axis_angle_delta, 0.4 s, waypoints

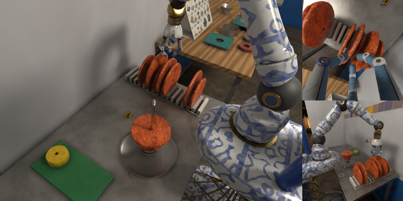R 509 -216 260, 0 0 -100, 100 -2 0, 26, tips 0 -21 147, 18 10 147, -18 10 146. Base. Camera 173 558 767, 33 -62 -71, -85 -53 7

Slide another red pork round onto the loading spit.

position: 0.0 -0.3 -6.5; rotation: 0.65 -0.03 0.76 0.1; gripper: 2.6; thumb: 0.0 0.0 0.0; index: 0.0 0.0 0.0; middle: 0.0 0.0 0.1
